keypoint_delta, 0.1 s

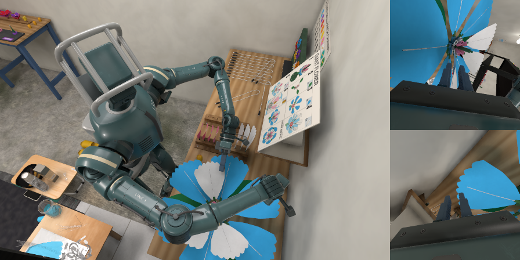R 289 833 309, 37 89 28, -66 46 -59, 20. L 90 873 427, -20 57 -80, -16 -82 -54, 17. Base. Camera 1877, -3 81 59, 100 3 0

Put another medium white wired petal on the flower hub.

R500500500 L503491514500500500500500500 B500500500
